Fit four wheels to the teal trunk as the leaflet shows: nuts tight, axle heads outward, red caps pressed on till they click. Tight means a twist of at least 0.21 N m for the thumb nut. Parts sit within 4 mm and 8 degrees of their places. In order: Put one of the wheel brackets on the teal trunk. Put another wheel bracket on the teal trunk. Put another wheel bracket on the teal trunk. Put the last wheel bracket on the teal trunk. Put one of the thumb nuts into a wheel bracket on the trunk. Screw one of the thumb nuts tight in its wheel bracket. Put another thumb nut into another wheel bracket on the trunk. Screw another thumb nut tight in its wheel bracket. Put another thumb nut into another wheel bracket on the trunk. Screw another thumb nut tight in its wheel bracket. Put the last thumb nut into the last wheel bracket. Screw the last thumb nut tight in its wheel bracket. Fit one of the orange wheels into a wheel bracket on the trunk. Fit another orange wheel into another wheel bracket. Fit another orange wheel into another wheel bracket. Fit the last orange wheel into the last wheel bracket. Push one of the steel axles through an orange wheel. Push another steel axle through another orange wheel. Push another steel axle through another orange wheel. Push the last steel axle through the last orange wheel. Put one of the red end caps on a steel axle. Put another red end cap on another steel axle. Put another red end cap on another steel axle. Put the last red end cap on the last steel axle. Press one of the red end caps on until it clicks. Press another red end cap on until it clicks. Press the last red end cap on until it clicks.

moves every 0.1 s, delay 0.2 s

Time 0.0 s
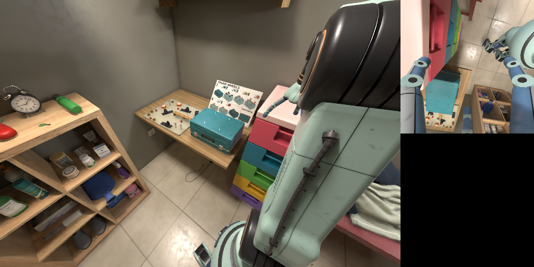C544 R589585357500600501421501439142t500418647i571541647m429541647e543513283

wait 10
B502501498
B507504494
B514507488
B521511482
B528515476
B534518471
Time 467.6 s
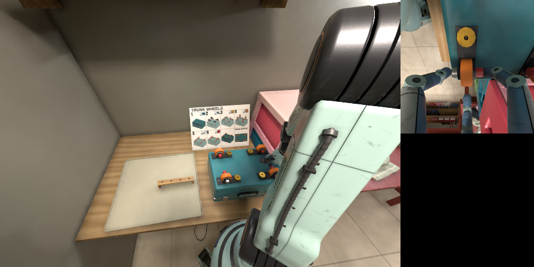C544 R593640331521598503538489592071t500456646i538521647m463522647e544513284

Rt500501501
R500499500
R500490500t500501500
R499481500
R494477502499499500500
R488477506499497500500
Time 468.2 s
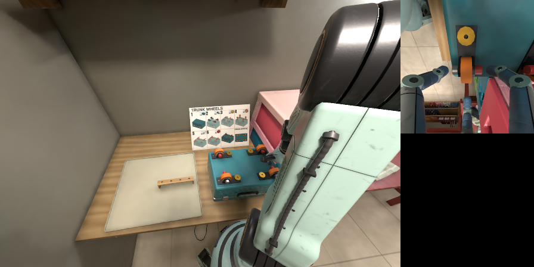C544 R593637331521598503538489592080t500452647i542524646m459524647e543513283

R475480512499495500500
R463484517498495500500
R457486521498495500500
R455489521499496501500
R454493521500497501500
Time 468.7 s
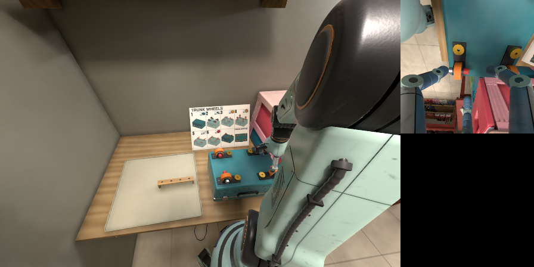C544 R582627335521598502533491594080t500452646i542524646m459524647e537511274

R453495522500498501500
R453497522
R453500522500501501500
R454503522501503501500
R454506521501504501500
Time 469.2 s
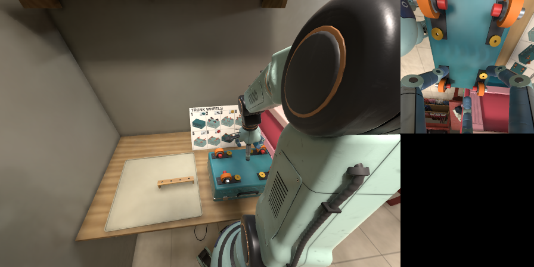C544 R554622348521598502528492596080t500452646i542524646m459524647e535511275

R457510520501506501500
R463514517501506501500
R476516511501504501500
R489516505501502501500
R497510501
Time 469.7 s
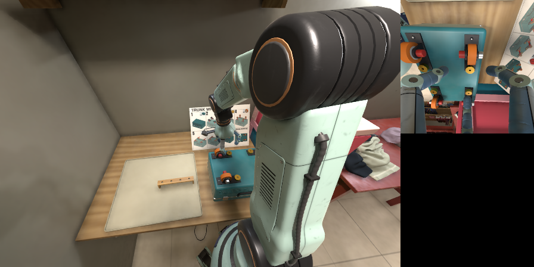C544 R533626358522598502536491593080t500452646i542524646m459524647e531515287

hold
hold
R500508500
R500516501501500501500
R500517501
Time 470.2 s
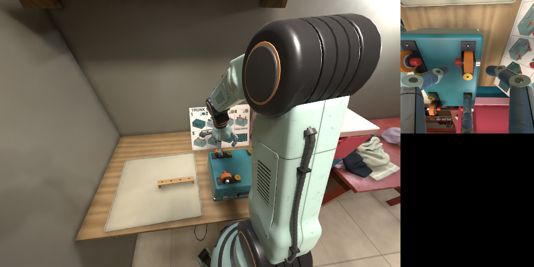C544 R530630359521598502538490592080t500452646i542524646m459524647e530516290

R500514500
R500513500
R500510500
R500505500
hold
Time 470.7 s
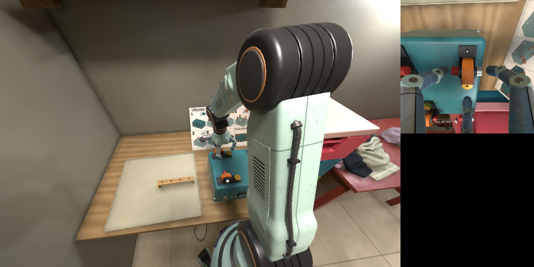C544 R530639359520598503538490592080t500452646i542524646m459524647e529518295

R500500500
hold
Rt500506500i495497500m505497500
Rt500501500i498499500m502499500
Rt500505499i493496499m507496499
Rt500505500i496498500m504497500
Rt500505500i496498500m504497500
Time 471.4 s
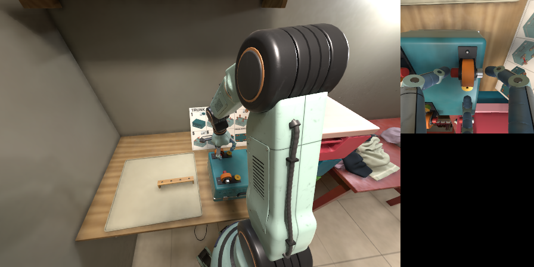C544 R530640359520598503538490592076t500455647i540523646m460523647e529518296

Rt500504501i496498501m504497501
Rt500501500i499499500m502499500
Rt500505499i494496499m506497499
Rt500508498i490494497m510495497
Rt500510498i488493497m511494497
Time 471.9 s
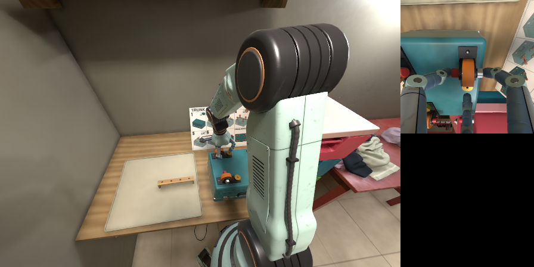C544 R530640359520598503538490592064t500459647i535520647m466519647e529518296

Rt500512498i487492497m510494497
Rt500513498
Rt500502501i500499501m491505503
Rt500502500
hold
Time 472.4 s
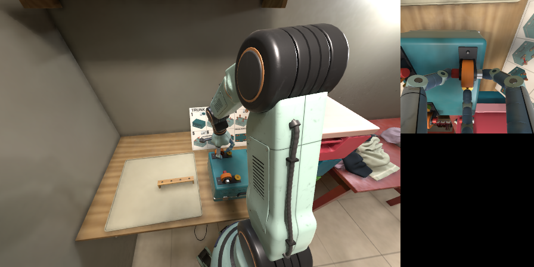C544 R530640359520598503538490592051t500462646i531520646m479512643e529518296

Ri499497500
Rt500504499
Rt500498500i505501500m493504500
Rt500492500i510504500m490506500
Rt500491499i511505499
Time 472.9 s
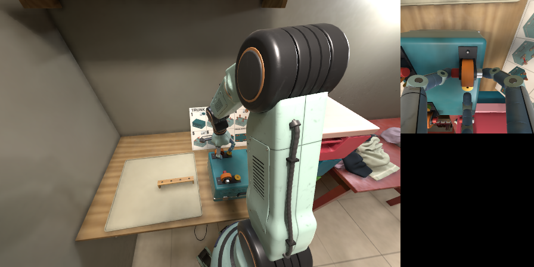C544 R530640359520598503538490592061t500460647i533520647m468518647e529518296

Rt500492499i506504499
Rt500497500i501502500
hold
R500498500t500501500i499500500
R500490500t500501500
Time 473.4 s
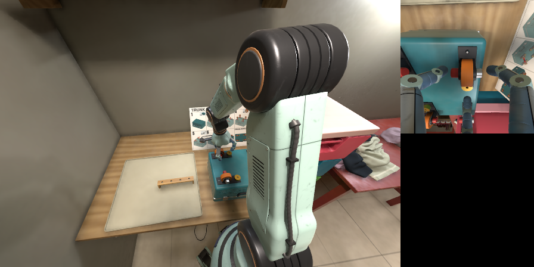C544 R530640359520598503538490592081t500451646i543524646m459524647e529518296

R500482499
R501477494500501499500
R501476487500501497500
R502479473501502493500
R503483459502502489500
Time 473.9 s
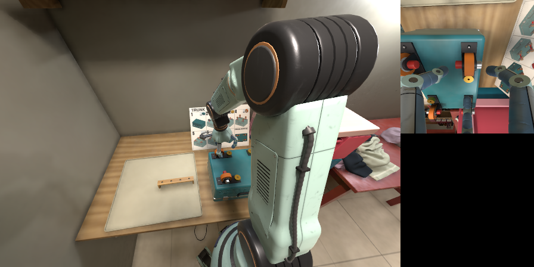C544 R530633358520598503538489592080t500452647i542524647m459524647e530516291

R504489452502502487500
R504494450502502486500
R504500454500500488500
R504506459499498491500
R503511474498498495500
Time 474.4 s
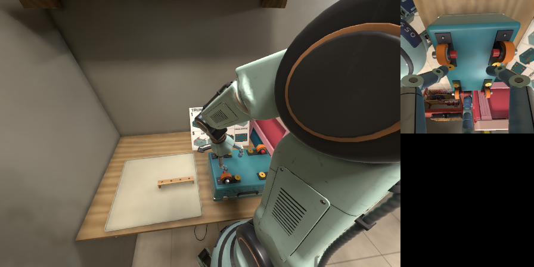C544 R532625337539592506538478590080t500452647i542524647m459524647e533511272

R501513488498498499500
R500509496
hold
hold
R500500500
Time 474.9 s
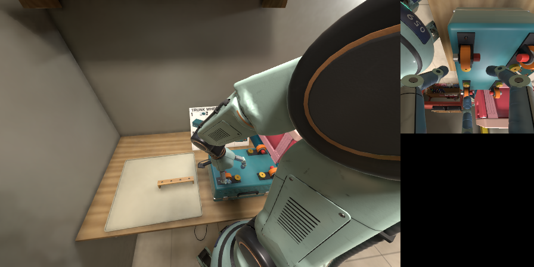C544 R534629324547588506533476591080t500452647i542524647m459524647e534511269

hold
hold
R499508500
R499515499
R499517499
R499515499
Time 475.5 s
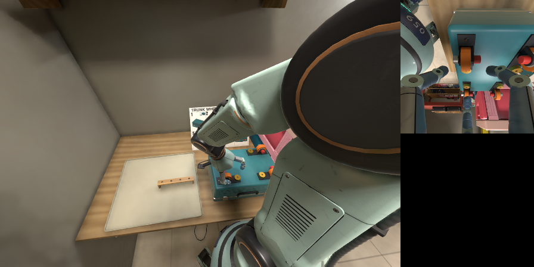C544 R534632324546588506533476591080t500452647i542524647m459524647e534511270

R499513499
R500510500500500500500
R500506500
hold
hold
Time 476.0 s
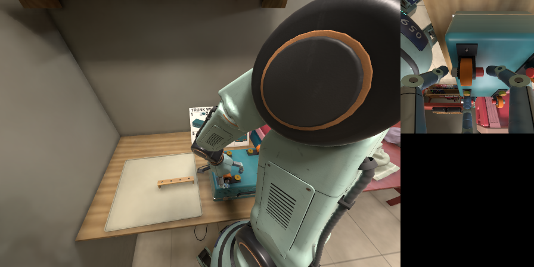C544 R533639324547588506533476591080t500452647i542524647m459524647e529512277

Rt500506500i495497500m505497500
Rt500502500i498499500m502499500
Rt500505499i493496499m507496499
Rt500505500i496497500m504497500
Ri496498500m504497500
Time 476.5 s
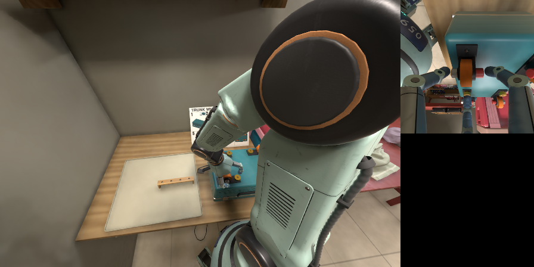C544 R533639324546588506533476591074t500455647i539523647m461523647e529512277

Rt500504500i496498500m504498500
Rt500501500i499499500m501499500
Rt500504499i494496499m506497499
Rt500508499i490494498m510495498
Rt500510498i487492497m512493497
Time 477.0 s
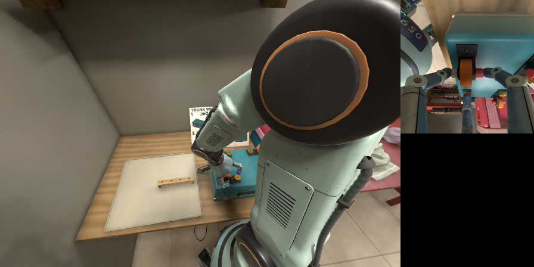C544 R533639324546588506533476591064t500460646i535521646m466519647e529512277

Ri489492497
Rt500502500i499498500m494503501
hold
Rm491505503
Ri498497500
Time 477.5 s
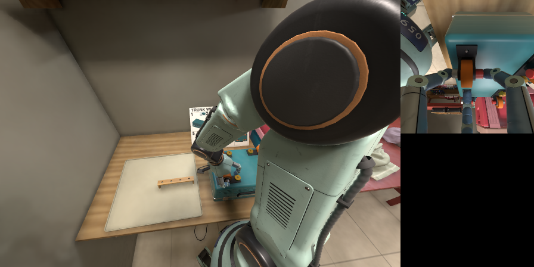C544 R533639324546588506533476591055t500462646i533520646m474515645e529512277

Rt500503500i497496500
hold
Rt500496500i503500500m494504500
Rt500485500i512505500m486508500
Rt500482500i515506500
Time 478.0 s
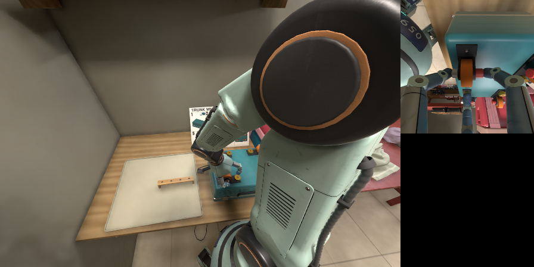C544 R533639324546588506533476591061t500461647i534520647m468519647e529512277

Rt500488500i512506500
Rt500497499i504503499
hold
R500498500i498500500
R500490500t500501500
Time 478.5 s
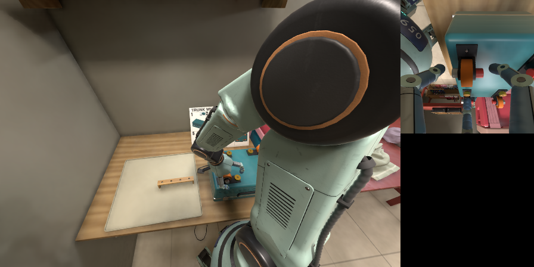C544 R533639324546588506533476591092t500445647i548526647m455526647e529512277

R500481500
R499475501
R495473502
R483474507
R472477511
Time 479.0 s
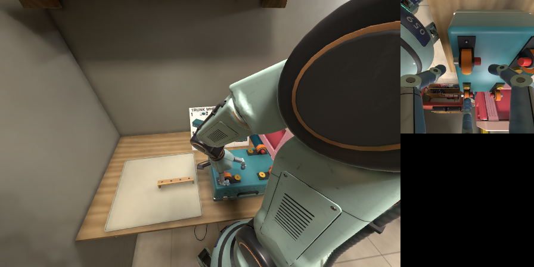C544 R533630324546588506533476591090t500447646i546526647m454526647e533511271

R465479514
R464479515
R464478515
R464479514
R466480514
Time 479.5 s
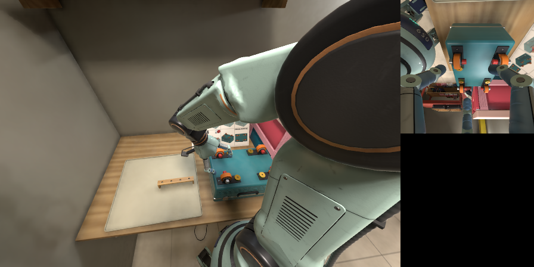C544 R518618329546588506533476591090t500447646i546526647m454526647e532511271

R469481513
R476486510
R485492506
R493496503
hold
